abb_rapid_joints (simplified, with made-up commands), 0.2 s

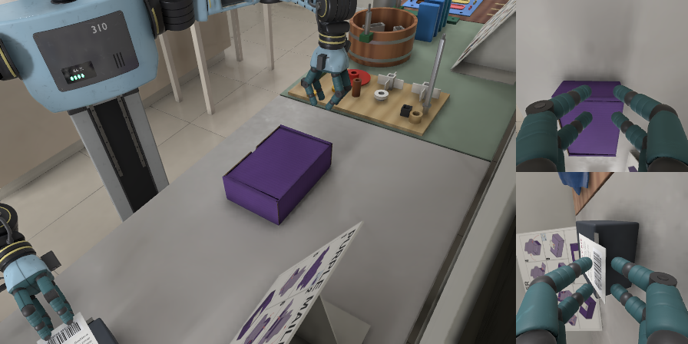R joints 87 65 -120 111 -12 -35 -73, 593 -253 879, 89 17 -42, -42 -8 -91, 21, tips 19 -18 131, 19 18 131, -19 18 131, -19 -19 131. L joints 78 89 -72 101 -83 91 34, 418 451 961, 5 -13 -99, 93 38 0, 24, tips 19 20 131, 19 -20 131, -19 -20 131, -19 20 131. Torso joints 662. Base. Camera 1060 -78 1486, -66 33 -67, 51 85 -8
T_ROB_R: MoveAbsJ [87.1,65.1,-119.9,111.2,-12.3,-35.2,-73.4], v10, fine, tool0;
T_ROB_R: g_MoveTo 20.7;
T_ROB_R: Set_thumb [18.9,-18.5,131.1];
T_ROB_R: Set_index [18.6,18.4,130.8];
T_ROB_R: Set_middle [-18.6,18.4,130.8];
T_ROB_R: Set_ring [-18.6,-19.0,131.3];
T_ROB_L: MoveAbsJ [77.7,89.4,-72.4,100.5,-82.6,90.6,33.6], v10, fine, tool0;
T_ROB_L: g_MoveTo 24.0;
T_ROB_L: Set_thumb [18.9,20.4,130.8];
T_ROB_L: Set_index [18.6,-19.8,131.0];
T_ROB_L: Set_middle [-18.6,-19.8,131.2];
T_ROB_L: Set_ring [-18.6,19.9,131.3];
Set_torso [661.8];
Set_base [0.0,0.0,0.0];

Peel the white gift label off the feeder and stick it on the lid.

T_ROB_R: g_MoveTo 14.6;
T_ROB_R: Set_thumb [18.9,-13.5,131.1];
T_ROB_R: Set_index [18.6,14.4,130.9];
T_ROB_R: Set_middle [-18.6,14.4,130.8];
T_ROB_R: Set_ring [-18.6,-13.0,131.3];
T_ROB_L: g_MoveTo 23.7;
T_ROB_L: Set_thumb [19.0,19.6,131.3];
T_ROB_L: Set_index [18.6,-19.8,131.5];
T_ROB_L: Set_middle [-18.6,-19.4,131.0];
T_ROB_L: Set_ring [-18.6,19.7,131.5];
